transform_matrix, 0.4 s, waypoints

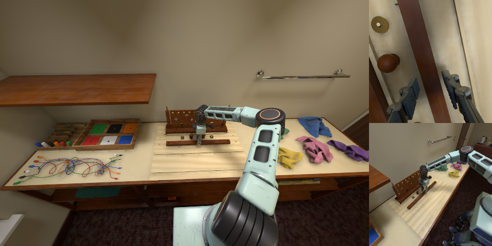R 568 1 61, 0 0 -100, -100 1 0, 46. Base. Camera 1 132 813, 71 -3 -70, -4 -100 0
matrix: -0.007 -1.000 0.004 0.568 -1.000 0.007 0.002 0.001 -0.002 -0.004 -1.000 0.061; gripper: 0.046
base: 0.000 0.000 0.000

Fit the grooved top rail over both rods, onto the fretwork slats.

matrix: 0.002 -1.000 0.005 0.568 -1.000 -0.002 0.002 0.000 -0.002 -0.005 -1.000 0.037
